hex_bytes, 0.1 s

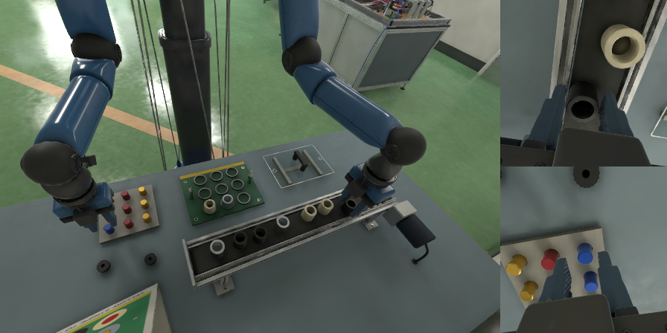R -297 550 249, 0 100 0, -92 0 -39, 32. L 329 498 310, 1 100 0, -40 0 92, 39. Base. Camera 614, 9 76 64, 99 -12 0

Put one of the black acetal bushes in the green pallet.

800800800800800800A93800800800800800800F03800800800
